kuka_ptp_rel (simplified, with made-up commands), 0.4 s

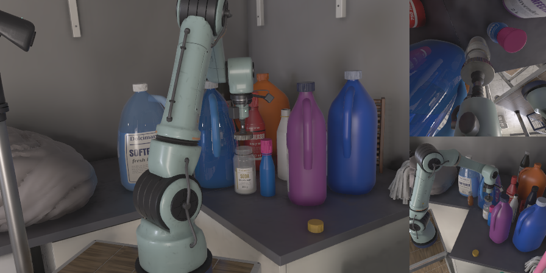R joints 30 17 40 110 -13 58 -122, 743 -93 194, 0 1 -100, -67 -74 0, 0. Camera -470 -450 496, 90 36 -23, 36 -93 -7

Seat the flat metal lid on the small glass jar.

PTP_REL {A1 0.56, A2 1.81, A3 1.02, A4 2.40, A5 -2.26, A6 -3.33, A7 2.15}
